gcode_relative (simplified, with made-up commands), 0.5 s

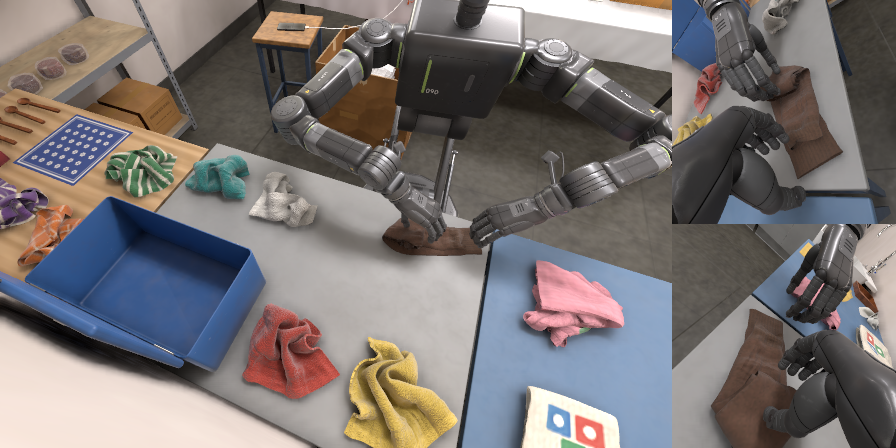R 495 -9 840, 1 10 -100, 10 99 10, 48, tips 15 15 124, 21 78 125, 4 79 125, -13 79 122, -27 81 109. L 478 160 851, 0 0 -100, -26 97 0, 55, tips 14 -12 125, 21 -82 125, 4 -82 126, -13 -82 122, -28 -85 109. Base. Camera 964 -108 1514, -53 -14 -84, -25 97 0

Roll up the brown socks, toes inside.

T1 G91 G1 X0.0 Y0.6 Z-15.1 A-1.6 B0.3 C0.0 S48.3
T2 G91 G1 X0.0 Y0.0 Z0.0 A0.0 B0.0 C0.0 S55.4
